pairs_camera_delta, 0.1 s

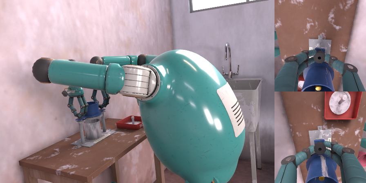R -201 75 1380, 9 98 16, 85 1 -52, 21, tips 0 -22 145, 12 17 146, -12 16 146. L -293 110 1231, 10 98 17, -86 0 52, 21, tips 0 19 145, 12 -18 146, -12 -20 146. Base. Camera 454, -10 -98 -17

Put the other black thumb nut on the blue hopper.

R: position x=+0 y=+0 z=+0 grip=-15 thumb thumb_x=+0 thumb_y=+23 thumb_z=-10 index index_x=+0 index_y=-20 index_z=-8 middle middle_x=+0 middle_y=-20 middle_z=-8 | L: position x=+0 y=+0 z=+0 grip=-16 thumb thumb_x=+0 thumb_y=-17 thumb_z=-7 index index_x=+0 index_y=+12 index_z=-4 middle middle_x=+0 middle_y=+16 middle_z=-6 | base forward=+0 left=+0 turn_left=+0.0
